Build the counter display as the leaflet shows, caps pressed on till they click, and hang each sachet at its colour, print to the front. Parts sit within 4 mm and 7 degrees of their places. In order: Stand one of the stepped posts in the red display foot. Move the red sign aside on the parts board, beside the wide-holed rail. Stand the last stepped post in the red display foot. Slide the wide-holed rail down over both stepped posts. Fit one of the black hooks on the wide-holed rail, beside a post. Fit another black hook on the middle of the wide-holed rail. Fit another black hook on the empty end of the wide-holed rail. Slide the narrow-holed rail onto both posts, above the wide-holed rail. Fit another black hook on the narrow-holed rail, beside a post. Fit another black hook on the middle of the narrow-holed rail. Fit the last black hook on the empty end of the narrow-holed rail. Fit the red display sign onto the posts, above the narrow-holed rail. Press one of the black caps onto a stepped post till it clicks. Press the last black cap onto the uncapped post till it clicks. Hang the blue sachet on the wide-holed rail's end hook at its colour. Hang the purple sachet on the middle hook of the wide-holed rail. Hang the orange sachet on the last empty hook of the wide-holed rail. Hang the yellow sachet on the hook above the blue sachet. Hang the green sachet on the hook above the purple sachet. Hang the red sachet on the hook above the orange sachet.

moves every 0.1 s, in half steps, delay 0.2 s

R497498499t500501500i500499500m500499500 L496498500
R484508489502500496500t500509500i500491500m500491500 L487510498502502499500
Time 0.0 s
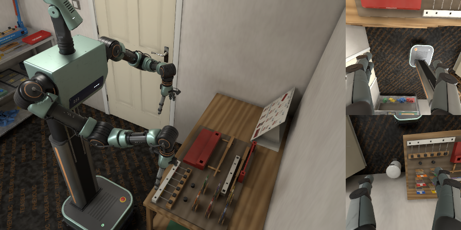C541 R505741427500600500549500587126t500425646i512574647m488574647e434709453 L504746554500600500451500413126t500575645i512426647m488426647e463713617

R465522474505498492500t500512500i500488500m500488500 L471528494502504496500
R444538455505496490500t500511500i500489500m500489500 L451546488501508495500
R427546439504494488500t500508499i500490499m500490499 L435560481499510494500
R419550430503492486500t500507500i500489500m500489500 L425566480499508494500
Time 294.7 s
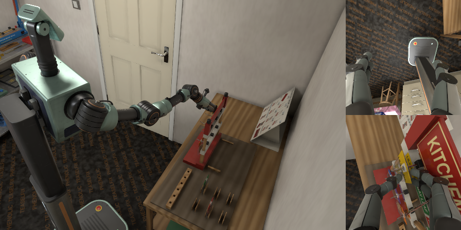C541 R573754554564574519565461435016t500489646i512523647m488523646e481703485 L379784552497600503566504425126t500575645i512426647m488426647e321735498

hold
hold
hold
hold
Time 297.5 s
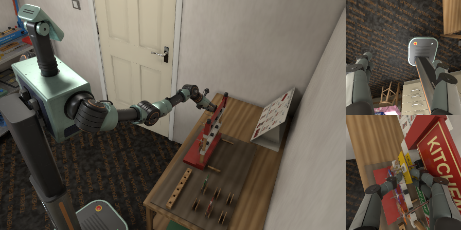C541 R573754554564574519565461435016t500489646i512523647m488523646e481703485 L379784552497600503566504425126t500575645i512426647m488426647e321735498

hold
hold
R495486491
R491472485
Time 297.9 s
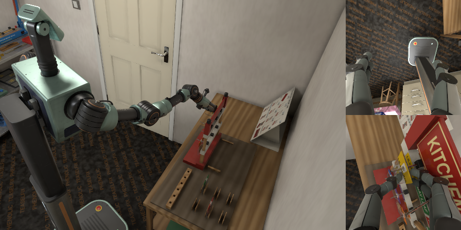C541 R573754554564574519565461435016t500489646i512523647m488523646e481703485 L379784552497600503566504425126t500575645i512426647m488426647e321735498

R486462478
R483456473
R476456468506500499500
R467458462511500495500
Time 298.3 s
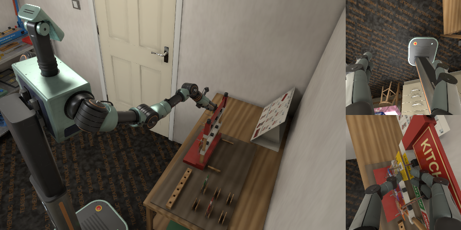C541 R572750552564574520565461435016t500489646i512523647m488523646e479708483 L379784552497600503566504425126t500575645i512426647m488426647e321735498

R452470452517498494500
R441480442522498494500
R428492429526496493500
R426500421526496493500
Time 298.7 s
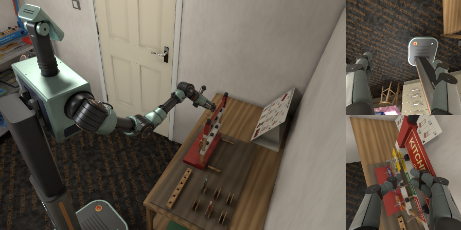C541 R565742545566571525565464432016t500489646i512523647m488523646e472720475 L379784552497600503566504425126t500575645i512426647m488426647e321735498

R426512409524496493500
R435520406519496493500
R448530403513496494500
R458540401507494493500
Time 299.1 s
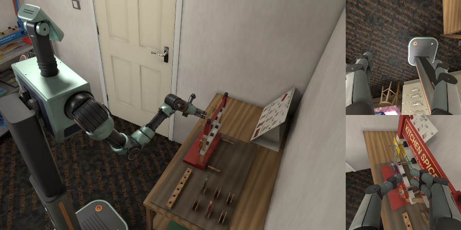C541 R550742529568562539565474429016t500489646i512523647m488523646e458737455 L379784552497600503566504425126t500575645i512426647m488426647e321735498

R471546403501494495500
R480556402497494495500
R490560403491494496500
R496564406489494497500
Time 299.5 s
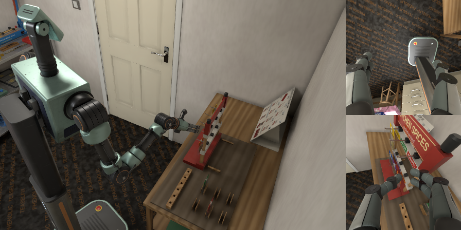C541 R541750509569557545567475430016t500489646i512523647m488523646e450742426 L379784552497600503566504425126t500575645i512426647m488426647e322735498

R503566409488494500500
R510570412488496503500
R518568414488500503500
R522568414489502505500
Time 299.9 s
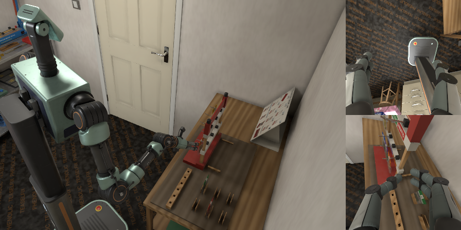C541 R540763489568559544569469435016t500489646i512523647m488523646e453734400 L379784552497600503566504425126t500575645i512426647m488426647e322735498

R525566414489504505500
R528566412490508506500
R533562416493510504500
R535558423493512504500
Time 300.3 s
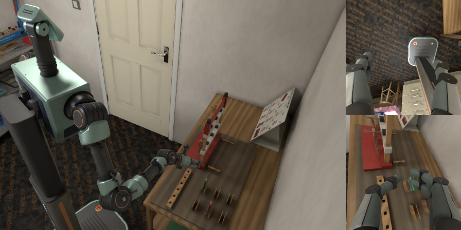C541 R545778471566564539570466437016t500489646i512523647m488523646e457725388 L379784552497600503566504425126t500575645i512426647m488426647e322735498

R529548440494510501500
R521536461496508500500
R511524484
R504514500
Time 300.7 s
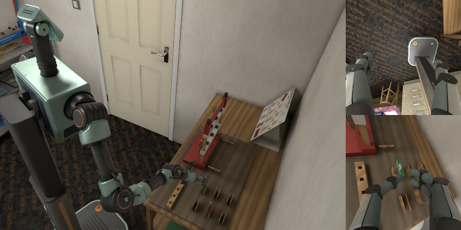C541 R552790455567568531566465434016t500489646i512523647m488523646e459723385 L379784552497600503566504425126t500575645i512426647m488426647e322735498

R501506506
hold
hold
R498498501
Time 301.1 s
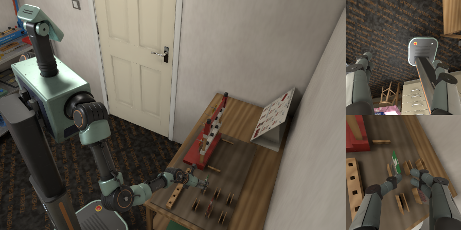C541 R554795454567568529565465433016t500489646i512523647m488523646e459725388 L379784552497600503566504425126t500575645i512426647m488426647e322735498

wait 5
R498498501
hold
R498498501
hold
hold
R504514514500504500500
R510530527500506500500
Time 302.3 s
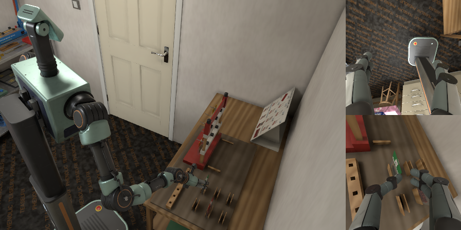C541 R554795454567568529565465433016t500489646i512523647m488523646e459725388 L379784552497600503566504425126t500575645i512426647m488426647e322735498

R513536532
R510530527498502501500
R506520517
R504514510
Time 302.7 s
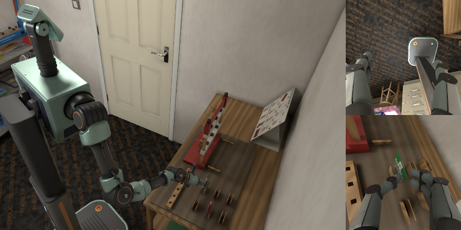C541 R556801459568568527563465431016t500489646i512523647m488523646e458731396 L379784552497600503566504425126t500575645i512426647m488426647e322735498

R500504504
R498500501
hold
hold
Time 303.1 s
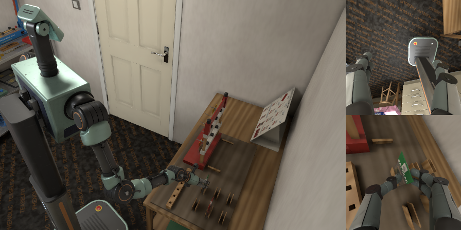C541 R557803461568569527563464431016t500489646i512523647m488523646e458733402 L379784552497600503566504425126t500575645i512426647m488426647e322735498

R499498498
R498498497502500499500
hold
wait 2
Rt500512494i500495500m500496500
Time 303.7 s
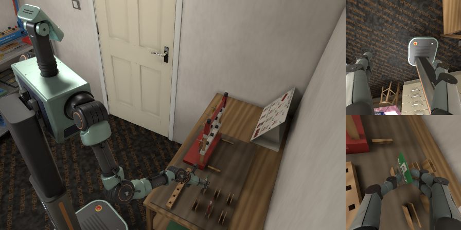C541 R557803461568568527563465431016t500489646i512523647m488523646e458733401 L379784552497600503566504425126t500575645i512426647m488426647e322735498

hold
Rt500511495m500496500
Rt500506497i500496500m500496500
Ri500498500
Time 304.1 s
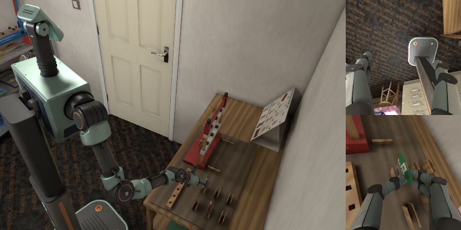C541 R557803461568568527563465431004t500499641i512519647m488520647e458733401 L379784552497600503566504425126t500575645i512426647m488426647e322735498

hold
Ri500498500m500497500
Rt500501500i500497499m500496500
Ri500496499m500495500
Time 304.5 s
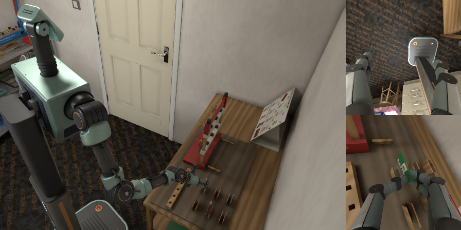C541 R557803461568568527563465431000t500502640i512517647m488518647e458733401 L379784552497600503566504425126t500575645i512426647m488426647e322735498

Rm500495499
Rt500502500i500496498
hold
R498496501m500498499
R498478501i500498499m500500499
R498458501
R499446498
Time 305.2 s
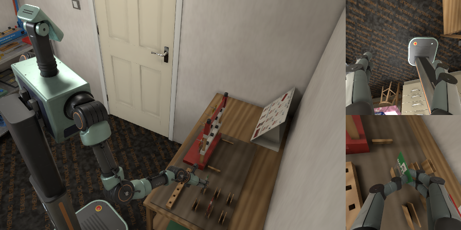C541 R557803461568568527563465431000t500501641i512516646m488516647e458733401 L379784552497600503566504425126t500575645i512426647m488426647e322735498

R497442499
R493438511501498497500t500500498i500500501
R485436526500494493500m500497499
R478434541498494489500t500500497m500496499
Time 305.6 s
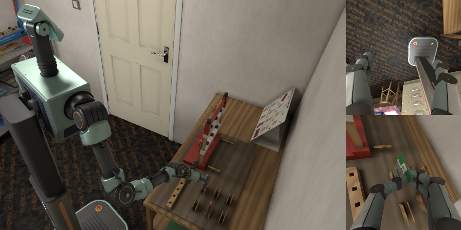C541 R557794461568568527563465431000t500502641i512516646m488517647e460729395 L379784552497600503566504425126t500575645i512426647m488426647e322735498

R472438550500494488500m500495499
R476448545501494490500i500498499
R481464530500496493500t500502500i500497498
R492480517500498496500
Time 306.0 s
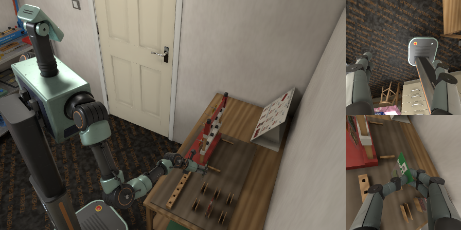C541 R553781468571564530563461433000t500501639i512517647m488515646e459729394 L379784552497600503566504425126t500575645i512426647m488426647e322736498

hold
R500498500i500500501m500502500
R497498499502500499500m500504500
R497498499m500505500
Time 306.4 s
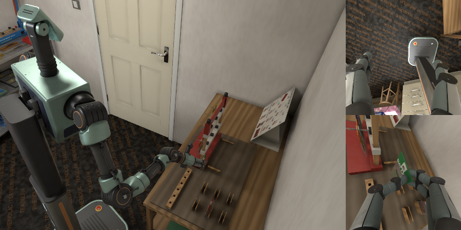C541 R551776473572562531563458435000t500501639i512516646m488515646e457730395 L379784552497600503566504425126t500575645i512426647m488426647e322735498

hold
Ri500498499m500501500 B499499501
Rt500502500m500498500 B492495509
Ri500499499m500497500 B480488523
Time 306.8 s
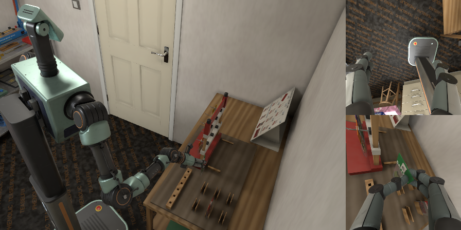C541 R551776473573561531563459434000t500502639i512517647m488519647e457730395 L379784552497600503566504425126t500575645i512426647m488426647e322735498

Ri500499499m500496500 B466479538
Ri500500499m500495500 B457472548
Rm500494499 B454470551
Ri500499499m500493499 B458472547
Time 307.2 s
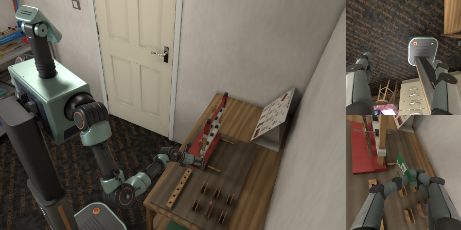C541 R549776476571561535567458439000t500503639i512517647m488519647e459730391 L372784545497600502570504429126t500575645i512426647m488426647e317735486

Ri500497499m500493498 B466478538
Ri500495499m500495498 B481488523
hold
hold
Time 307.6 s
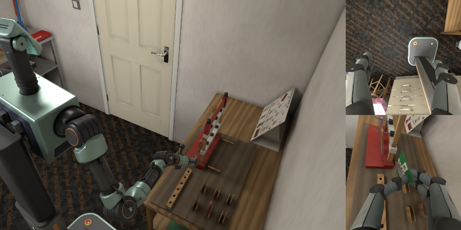C541 R541775474565561545574459447000t500503640i512518647m488515647e464730382 L356783519497600503579505439126t500575645i512426647m488426647e311735457

hold
hold
hold
hold
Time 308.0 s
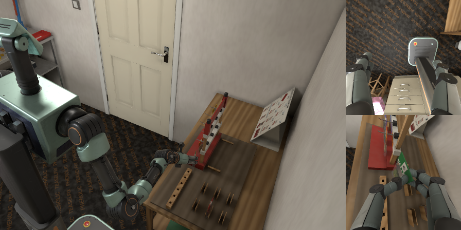C541 R540776479565561546575459449000t500502640i512517647m488515647e464730382 L356784520496600502580504440126t500575645i512426647m488426647e310736455

hold
hold
hold
hold
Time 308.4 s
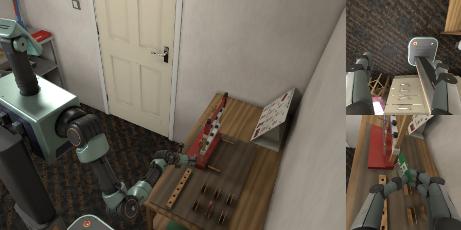C541 R540776477565561546575459449000t500502640i512517647m488515647e464730381 L356783518496600503580504440126t500575645i512426647m488426647e311735454

R496490524505504501500
R493480546509508504500
R491470573513510506500
R489466593516512507500
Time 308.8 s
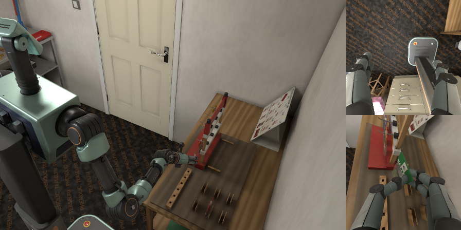C541 R540776479565561546575460448000t500502640i512517647m488515647e464731383 L356784519496600502580504440126t500575645i512426647m488426647e311735454

R489464605515514509500
R488466606513514511500
R490468602508512509500
R491468604506512510500
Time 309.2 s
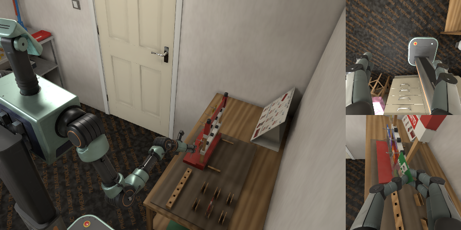C541 R539769497566559546572469438000t500502640i512517647m488515647e459739402 L356784519496600502580504440126t500575645i512426647m488426647e311736454

R495468604501512509500
R499468602497510507500
R508464601492508502500
R517462597487508501500
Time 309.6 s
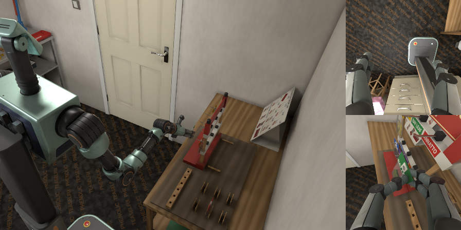C541 R538763519565562543568477430000t500502640i512517647m488515647e455740429 L356784519496600502580504440126t500575645i512426647m488426647e311735454

R534458590482508497500
R542460573480508494500
R546468545482504494500
R540480515489502497500
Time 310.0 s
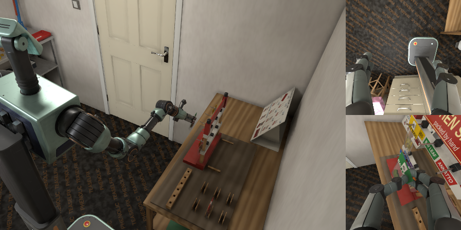C541 R542756539567566533564471429000t500502640i512517647m488515647e459729454 L355784519496600502580504440126t500575645i512426647m488426647e311735454

R530492496495502499500
R519498489
hold
R504498495
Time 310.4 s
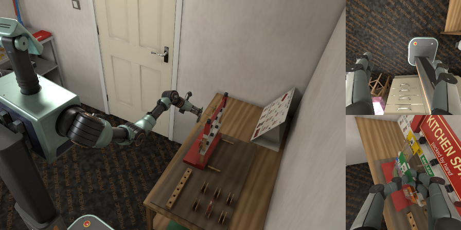C541 R550752545570567525561463430000t500502640i512517647m488515647e465719464 L356784519496600502580504440126t500575645i512426647m488426647e311735454

hold
R501498497
hold
hold
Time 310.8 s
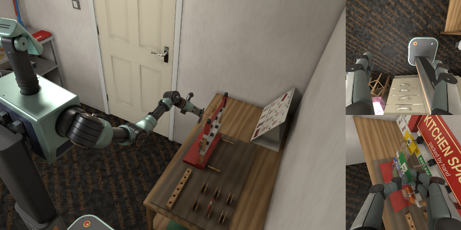C541 R552752544570567525561463430000t500502640i512517647m488515647e466718463 L355784519496600502580504440126t500575645i512426647m488426647e311735454

hold
hold
hold
R498498497
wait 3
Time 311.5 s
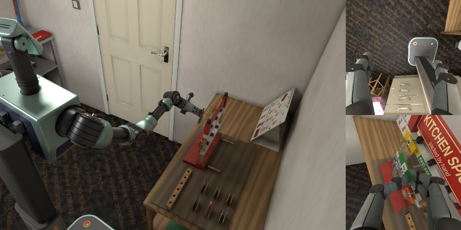C541 R552752544570567525561463430000t500502640i512517647m488515647e466719463 L355784519496600502580504440126t500575645i512426647m488426647e311735454

R508498490501500497500
R517498482500500496500
R517498482498500497500
R512498488
R509498492
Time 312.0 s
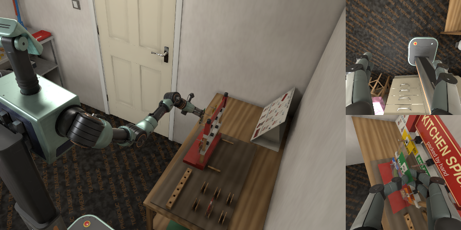C541 R553752542571566525560462430000t500502640i512517647m488515647e467719462 L355784519496600502580504440126t500575645i512426647m488426647e311735454

R509498492
R509498492
R509500492
R507500493
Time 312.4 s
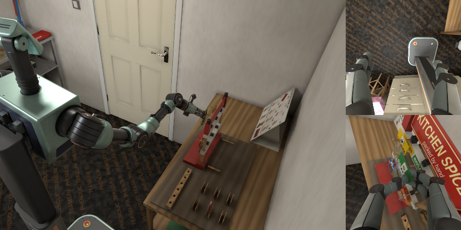C541 R556752541571566524560461430000t500502640i512517647m488515647e468719461 L355784519496600502580504440126t500575645i512426647m488426647e311735454

hold
hold
hold
R502498492500496496500
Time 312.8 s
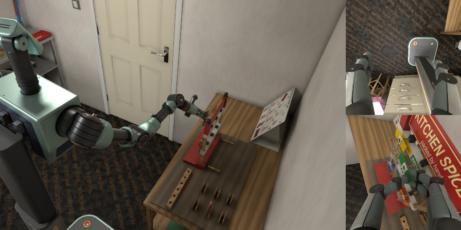C541 R558753540571566524560461430000t500502640i512517647m488515647e469719461 L356784519496600502580504440126t500575645i512426647m488426647e311735454

R508500483499492494500
R518502480498490492500
R523502484496490493500
R520502490498492497500
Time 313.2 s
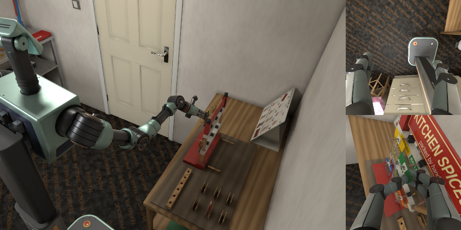C541 R559753538572564526561459433000t500502640i512517647m488515647e469720459 L355784519496600502580504440126t500575645i512426647m488426647e311735454

R511502495
R502500499
hold
hold
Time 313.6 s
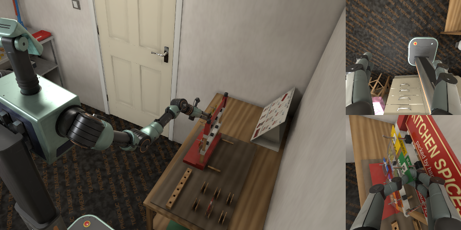C541 R563754536572563529563456436000t500502640i512517647m488515647e472721456 L356784519496600502580504440126t500575645i512426647m488426647e311735454

hold
Rt500491505i500505500m500504500
Rt500489505i500504499m500503499
Rt500489505m500503499
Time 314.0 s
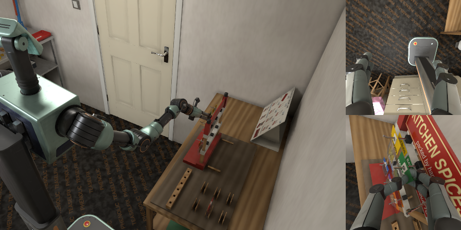C541 R563754537572563529563456436000t500502640i512517647m488515647e472721456 L355784519496600502580504440126t500575645i512426647m488426647e311735454

Rt500489504i500504500m500504500
Rt500494502m500505501
Rt500498501
hold
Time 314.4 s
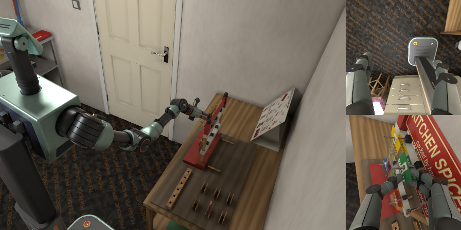C541 R563754537572563529563456436014t500489646i512521646m488519646e472721456 L356784519496600502580504440126t500575645i512426647m488426647e311735454

hold
Rt500501499
hold
hold
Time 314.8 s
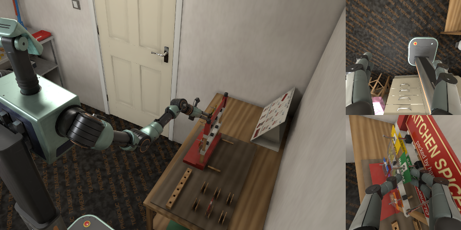C541 R563754537572563529563456436017t500489646i512523646m488522647e472721456 L356784519496600502580504440126t500575645i512426647m488426647e311735454

hold
hold
hold
hold
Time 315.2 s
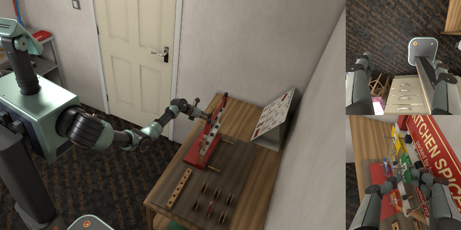C541 R563754537572563529563456436016t500489645i512523646m488522647e472721456 L356784519496600502580504440126t500575645i512426647m488426647e311735454

hold
hold
hold
hold
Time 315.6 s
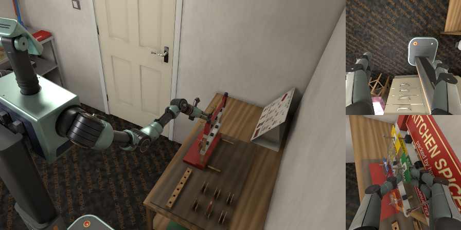C541 R563754537572563529563456436016t500489645i512523646m488522647e472721456 L356784519496600502580504440126t500575645i512426647m488426647e311735454

hold
hold
hold
hold
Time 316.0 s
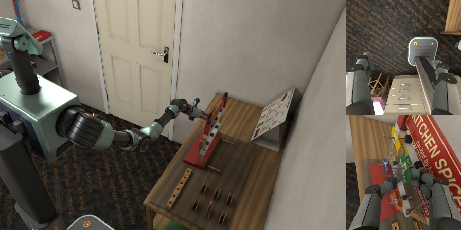C541 R563754537572563529563456436016t500489645i512523646m488522647e472721456 L356784519496600502580504440126t500575645i512426647m488426647e311735454

hold
hold
hold
hold
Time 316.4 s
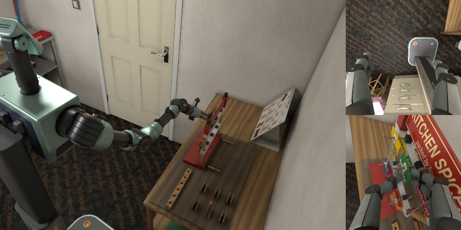C541 R563754537572563529563456436016t500489645i512523646m488522647e472721456 L356784519496600502580504440126t500575645i512426647m488426647e311735454

hold
hold
hold
hold
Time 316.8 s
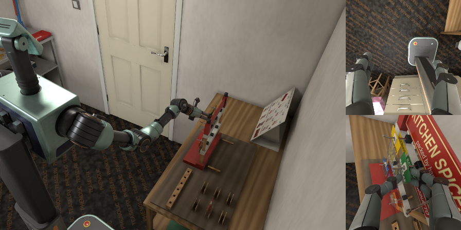C541 R563754537572563529563456436016t500489645i512523646m488522647e472721456 L356784519496600502580504440126t500575645i512426647m488426647e311735454

R498498501503512505500
R499500503504520510500
R499498503504516507500
hold
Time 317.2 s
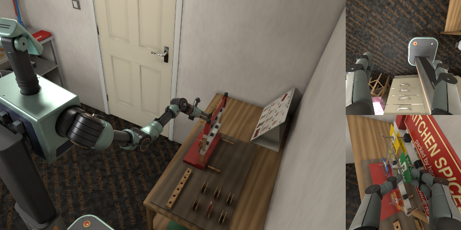C541 R563754537572564526561459432016t500489645i512523646m488522647e472720457 L356784519496600502580504440126t500575645i512426647m488426647e311735454

hold
R498496497500500500500
Rt500509497i500496501m500495500
Rt500511495
